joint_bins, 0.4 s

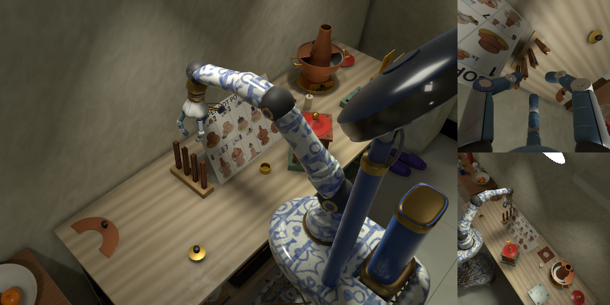R joints -14 36 -14 70 17 76 -101, 597 94 282, -2 15 -99, -16 98 15, 44, tips 0 -30 146, 26 15 146, -26 15 146. Torso joints 568. Base. Camera -246 772 1339, 48 -48 -73, -71 -70 0

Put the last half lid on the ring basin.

128 128 128 128 128 128 128 80 128 128 128 128 128 128 128 128 128 128 128 179 128
